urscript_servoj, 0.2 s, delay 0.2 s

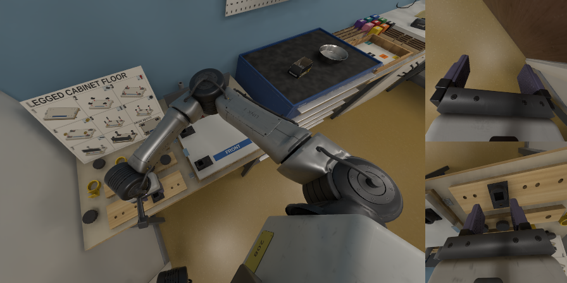R joints 87 14 -102 106 -97 79 -64, 423 24 930, 0 0 -100, 39 92 0, 51. L joints 24 -10 138 47 6 9 139, 78 364 393, -31 44 -84, 93 31 -19, 94. Torso joints 340. Base. Head -51 62. Camera 200 -50 1470, 30 -37 -88, -78 -63 0
servoj([1.5104, 0.2489, -1.7746, 1.8577, -1.6888, 1.3797, -1.1124]) # right
rq_move(118) # right
servoj([0.4193, -0.1790, 2.4099, 0.8177, 0.1016, 0.1645, 2.4295]) # left
rq_move(0) # left
set_torso([0.340])
set_base([0.000, 0.000, 0.0000])
set_head([-0.8932, 1.0808])

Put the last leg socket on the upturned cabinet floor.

servoj([1.5076, 0.2337, -1.7710, 1.8354, -1.6901, 1.3780, -1.1195]) # right
set_head([-0.8915, 1.0808])
